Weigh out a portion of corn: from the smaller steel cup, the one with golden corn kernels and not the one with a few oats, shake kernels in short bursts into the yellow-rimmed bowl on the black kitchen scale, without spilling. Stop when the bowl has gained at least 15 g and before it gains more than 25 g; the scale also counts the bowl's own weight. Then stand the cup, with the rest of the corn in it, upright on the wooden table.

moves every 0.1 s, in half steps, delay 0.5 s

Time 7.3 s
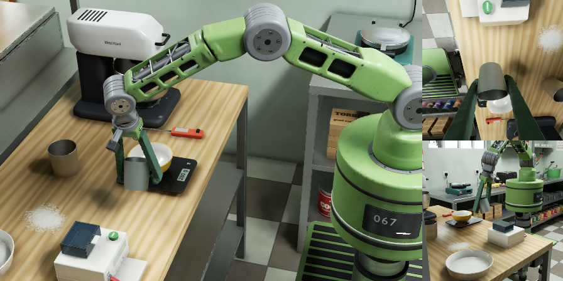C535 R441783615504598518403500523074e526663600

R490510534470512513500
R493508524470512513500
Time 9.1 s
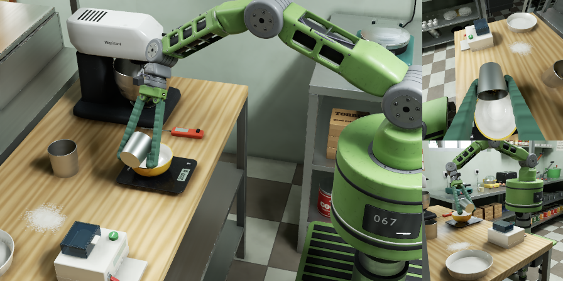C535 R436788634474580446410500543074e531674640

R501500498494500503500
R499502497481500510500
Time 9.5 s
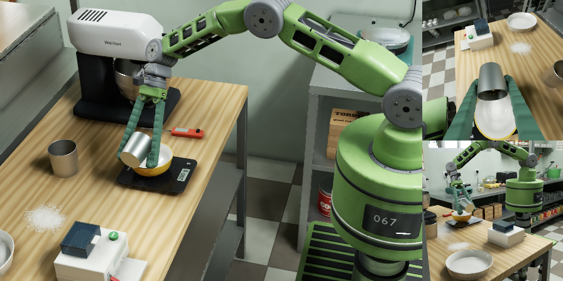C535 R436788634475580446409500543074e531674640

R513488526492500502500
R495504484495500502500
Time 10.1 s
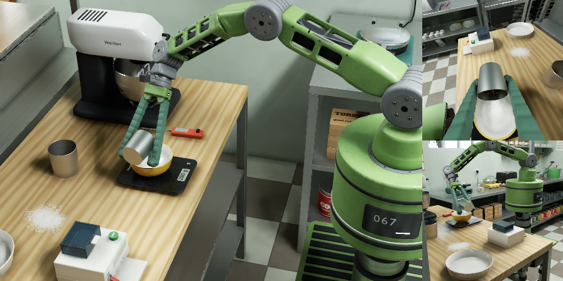C535 R437787637470572437409500542074e533678647

R489510475
R507496513
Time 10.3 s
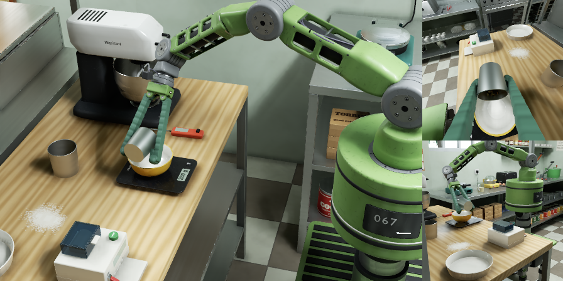C535 R437788635470570435409501542074e532680647

R513488526
R495502488
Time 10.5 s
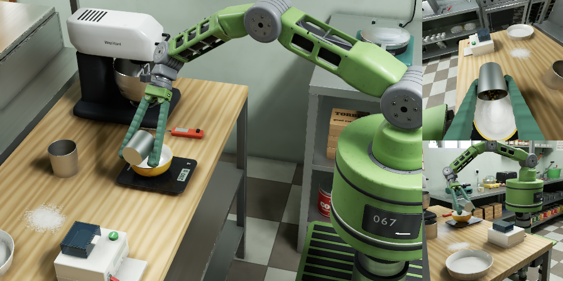C535 R438787638469570435410500543074e533680648

R482516462
R489508478
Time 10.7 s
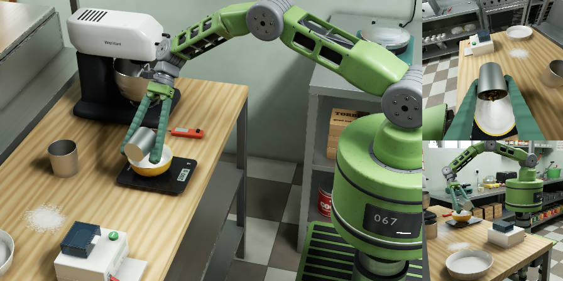C535 R436788635470569435409500542074e532680647

R501498498
hold
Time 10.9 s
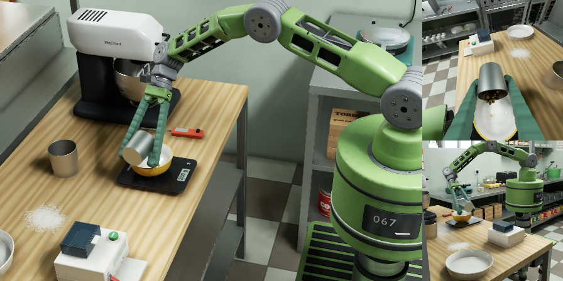C535 R438787638469569435410500543074e533680648

hold
hold
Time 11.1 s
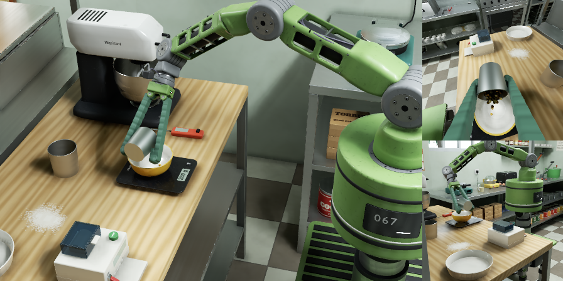C535 R436788635470569435409500542074e532681646

hold
R499498502
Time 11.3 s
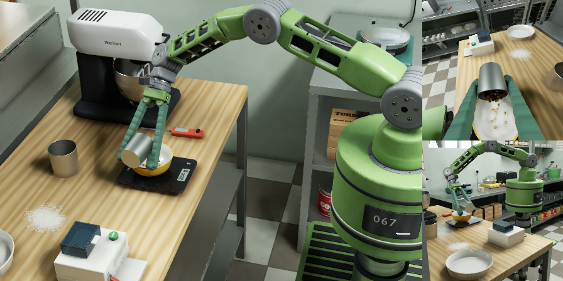C535 R436789633470570435409500542074e532681646

hold
hold
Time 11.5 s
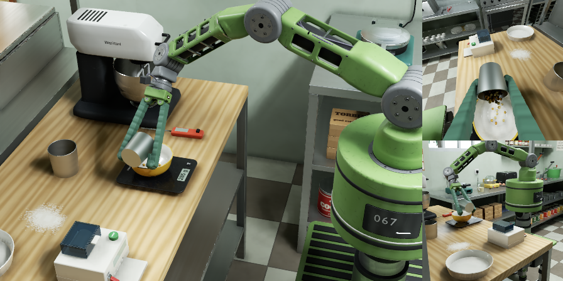C535 R436789633469569435409500542074e532680646

hold
hold
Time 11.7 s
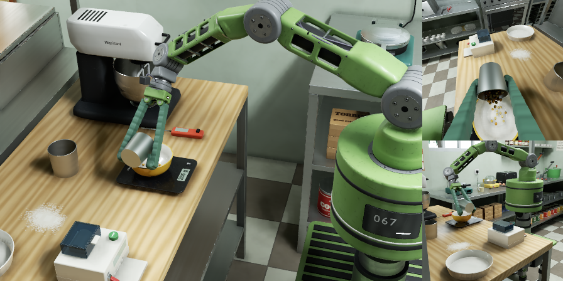C535 R436788634470569435409500542074e532680646

hold
hold
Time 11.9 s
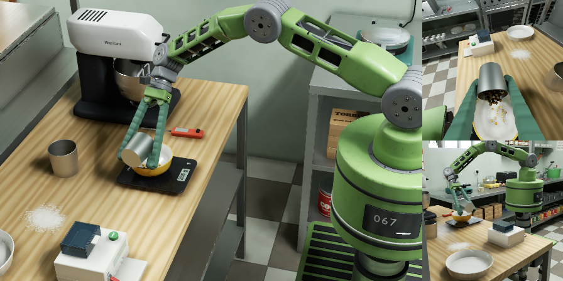C535 R436788634470569435409500542074e532680646

hold
R512490523
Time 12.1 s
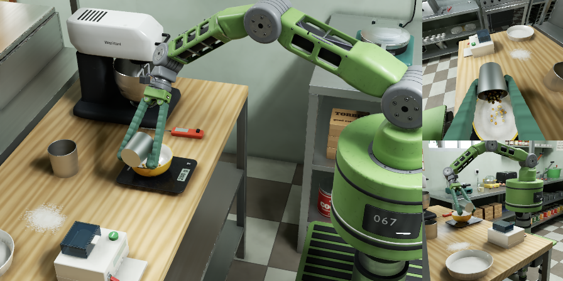C535 R436788634470569435409500542074e532680646

R520484539
R506494510
